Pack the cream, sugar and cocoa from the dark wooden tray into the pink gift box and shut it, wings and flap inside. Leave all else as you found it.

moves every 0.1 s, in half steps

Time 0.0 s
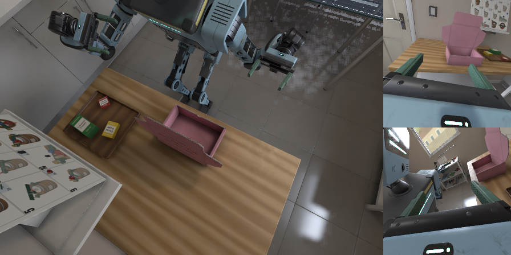C569 R417622392596506472472534410110e364686445 L558642350442506419419508558110e574704432

hold
Re483492514
Re459476536
R501500502e447464549
Re447458551
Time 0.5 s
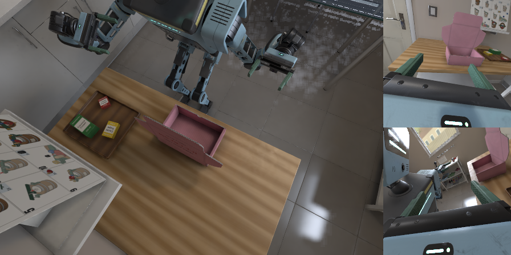C569 R417623392596507472472533410110e357681452 L558642350442506419419508558110e575704432

Re452454547
Re456450546
R500500500e461448542
Re465446541
R500500500500498500500e469446535
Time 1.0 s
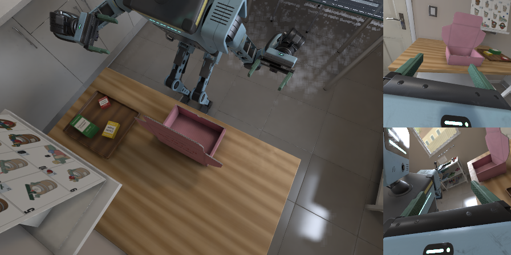C569 R417622392596507472472533410110e345668464 L558642350442506419419508558110e574704432

R500500500e474444530
Re478446528
Re482450527
Re486456521
hold
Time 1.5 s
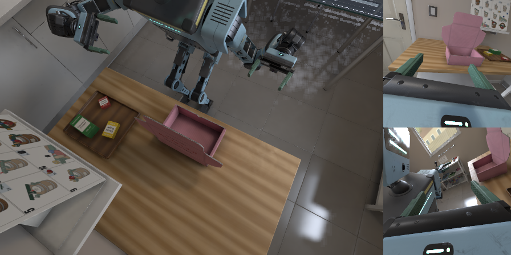C569 R417622392596507473472533410110e340654471 L558642350442506419419508558110e574704432

hold
hold
hold
B500503500
B501507501
B501512501
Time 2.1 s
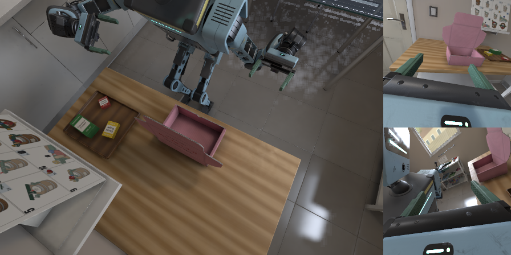C569 R418622391596507473472533410110e340654470 L560642349442506419419508558110e576704431

B501515501
B502519501
B502522501
B502525502
B503528502
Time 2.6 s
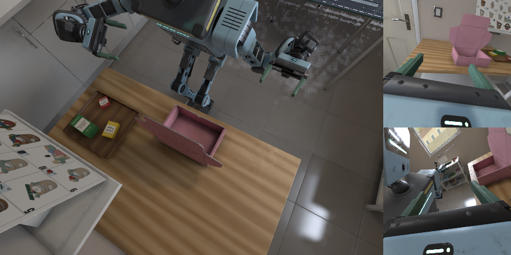C569 R427622384596507473473533410110e349654463 L568642343443506418419508558110e585704425

B503531502
B503533502
B503535503
B503536503
B503537503
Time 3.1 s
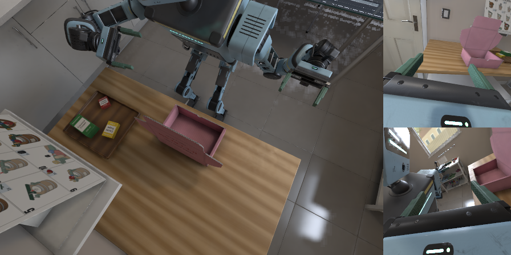C569 R442622373596507474473533409110e364654451 L584642333443506418418508557110e600704415

B503538502
B504538502
B504539503
B503538503
B503537502
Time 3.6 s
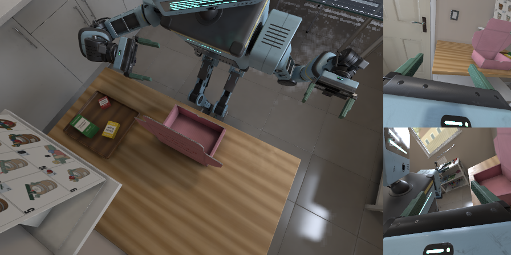C569 R462622359597507475474533409110e381654437 L604642320444506417418508556110e617704404

B503535502
B503533503
B503532503
B503530502
B502527501
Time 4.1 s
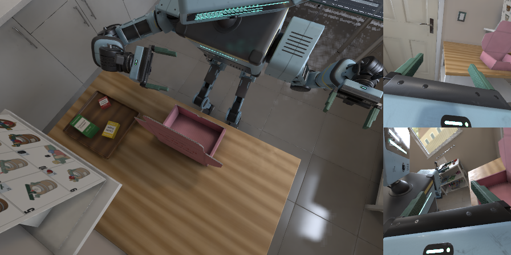C569 R476622349597507476475533409110e395654425 L618642312445506417417508556110e632704394

B502523501
B502520502
B502516502
B501513501
B501509500
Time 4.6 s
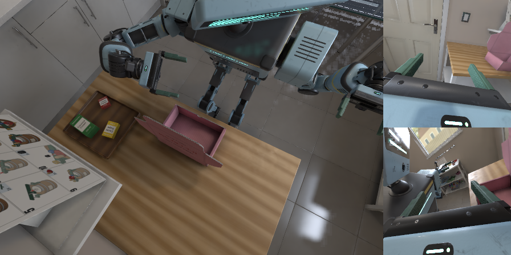C569 R485622342597507477476533409110e404654419 L628642306445506417417508555110e641704389

B500505500
hold
hold
hold
hold
hold
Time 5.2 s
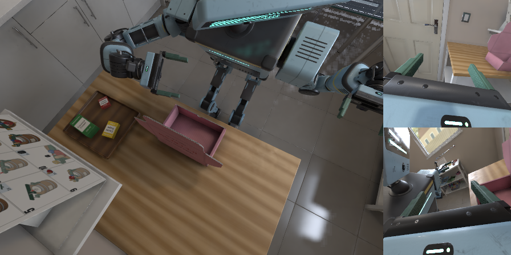C569 R486622342597507477476533409110e405654418 L628642306445506417417508555110e642704388

R495502497502504499500 L496502489
R488504496506508498500 L489504474499502498500
R479506492510516499500 L480506452501504497500
R468508487514524498500 L471510430501504497497
R463510485516528497500 L462512416501504496500
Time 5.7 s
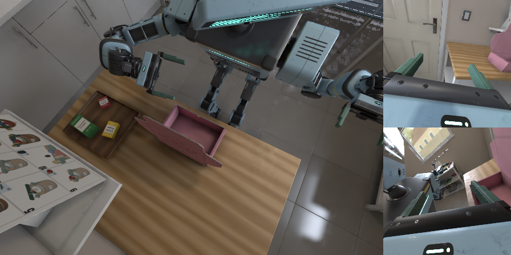C569 R482623341595507468468538413110e404652424 L625643298444507418418509557110e645703382

R459514484518530498496 L456512411503504495495
R456514483518532498500 L448514412502506493500
R457512485518532498500 L439516417502508493500
R457512485518532498500 L429516424502508493500
R455514485518532496500 L423514431502506493496
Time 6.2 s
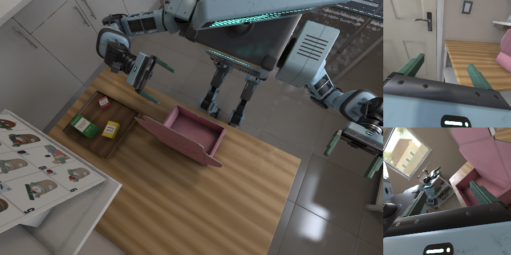C569 R470627336580514442445554436106e402646436 L609647272439513422423513563105e651699366

R455514485518532496500 L416514437504508492500e511478429
R455514485518532498497 L412514444503510491496
R455514485518532498500 L408514450503510489500
R456516487518532498497 L405514455504512488496
R454516488518534498500 L400510463506516485500
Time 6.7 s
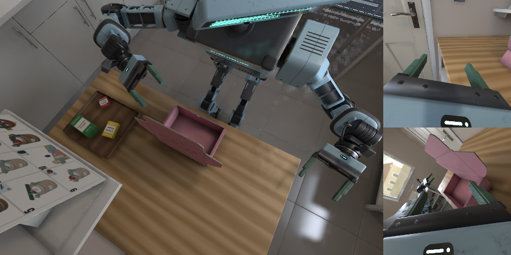C569 R457631332560524424431563465102e403640445 L585651257433521428431518570093e654690346

R454514488518532496500 L397508468505518484494
R456514489518530496500 L402504477505520482500
R459514490518528496500 L409504486506520481493e496422417
R461512492516526497497 L417502491506520481500e485428423
R463512491514524498500 L427498496505520484500e469452432
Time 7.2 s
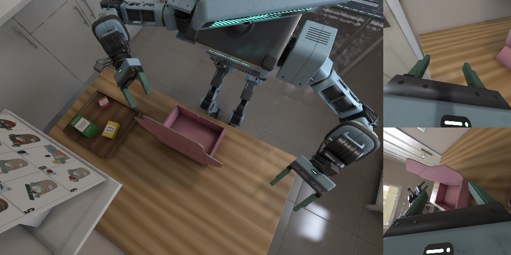C569 R447635329541535416427568493099e403636447 L562652251428535441446524581080e654670323

R466510492515524499500 L434496498505520484494e445488436
R463514491516528499500 L434494503506522479500e425498432
R457514491516530497500 L434488509507526477493e421490433
R453514492518532496500 L440480515507528477500
R453516492518532498497 L449478519507526477494
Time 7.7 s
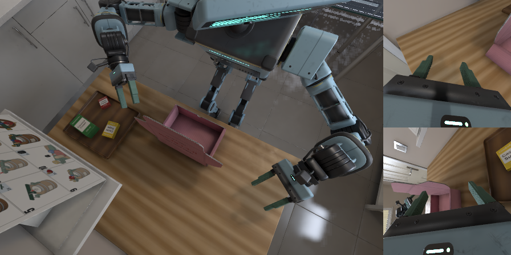C569 R435639327517549414431568525099e403634444 L543650252426555461471527592067e636666305

R455516492518532498500 L458476520506526475500
R456516493518532498500 L465474522506526475493
R454516494518532496500e498484473 L472470524506526475500
R454514494518532496500 L477468526507526477494
R454514494518532498500 L482466529507526477500
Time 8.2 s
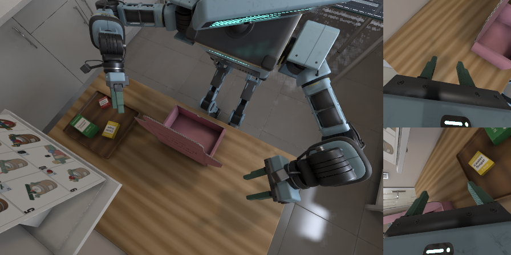C569 R422643325493563422445563555096e402631437 L533642258434573483500523597048e619656293

R456516495520532498497 L487466530506526475493
R454514496518532498500 L487466530506528475500e456434481
R454514496518532498500 L487464532506528475494e464428487
R454516496518532498500 L491462530506526475500e459430490
R456514495518532498500 L490464528507526477495e456432493
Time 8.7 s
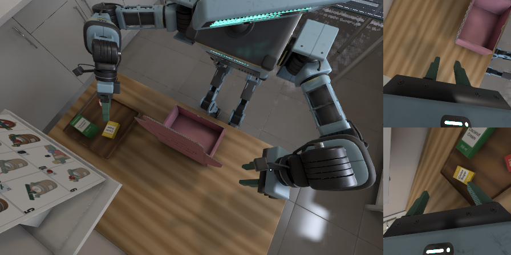C569 R410647323474576440467551579093e403628427 L530633266452588503529513595035e606638289

R457514497518532496500 L490466527506524479500e461434498
R457514497518532496497 L492468526504522480500e467440502
R457514497518532498500 L495476518503516484500e473452502
R459514497518532498500 L497486511503510491500e482472502
R459512497518532498500e508490474 L497492505503504495500e490486501
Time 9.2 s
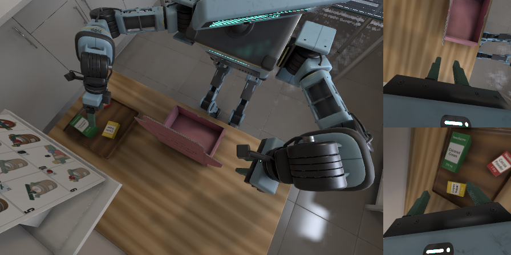C569 R398651323461585464495537593090e405625415 L528625272468594514546502589030e598625289

R460512499520532498497 L500498500501502497497
R460514499520532498500 L500502500500500500497
R461514496518532498500
R460512499518532498500
R460512499518530498500
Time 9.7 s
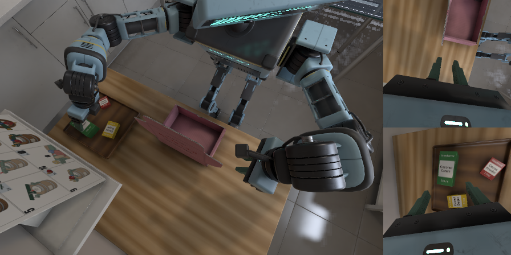C569 R387655322457590493524519595087e410623401 L528625272469594515547501588027e598624289

R460512499518532498500
R461512498518532498497
R465512497516530497500
R467510496514526498500
R474508498513520500500
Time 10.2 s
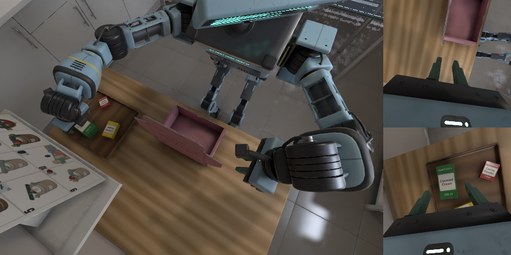C569 R377658321461590519550503586084e420622384 L528625272469594515547502588027e598624289

R485504499508512499500
R492502501504506501500
hold
hold
R497508503498500501496
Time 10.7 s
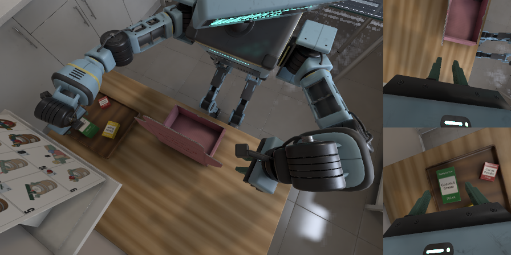C569 R375659322462589526555500583084e425622378 L528625272469594515547502588027e598624289

R496520506498500501490
R490538508500498500500
R489550510
R490552508
R492544507
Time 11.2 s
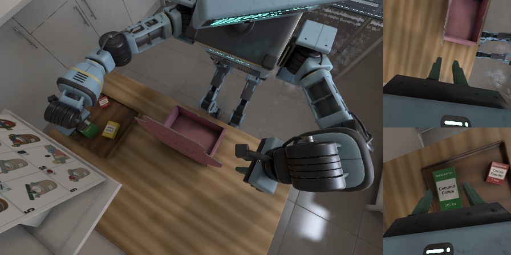C569 R373669324462589525555500584074e420627382 L528625272469594515547502588027e598624289

R495530504
R496518501
R500512500
R500508500500500500478
R498504501
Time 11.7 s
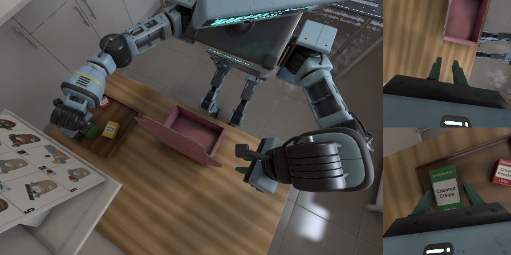C569 R372674324462589525555500584074e419630383 L528625272469594515547502588027e598624289

R498504501
R500502500
hold
R500502500500500500496
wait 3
R500490500
R500474500
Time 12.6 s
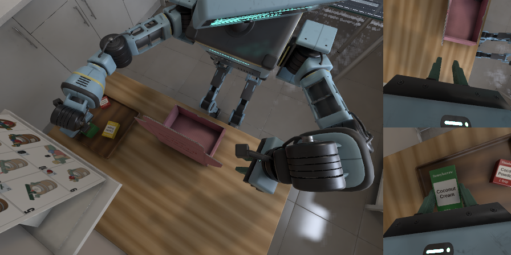C569 R372674324462589525555500584055e420630383 L528625272469594515547502588027e598624289

R504446501500498500500
R514428504500496500500
R536436507500488500500
R557456513500480500500
R573470516500472500500e470470562
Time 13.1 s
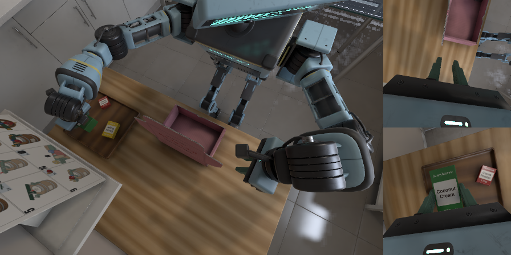C569 R379660325459589521547500588055e416623389 L528625272469594515547501588027e598624289

R587478520500468500500e476458561
R598486523502464499500e485452556
R602488521501464497500e490462545
R602490521501464497500e492478534
R601488520502464499500
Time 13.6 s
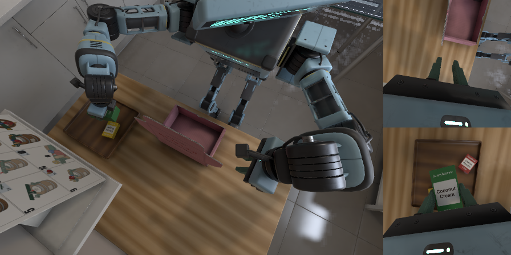C569 R404655331455589507516500599055e412613402 L528625272469594515547501588027e597624289

R601486520502462499500
R600486518500462500500
R601488511500464500500
R601490501502464499500
R603492487501464497500e521480468
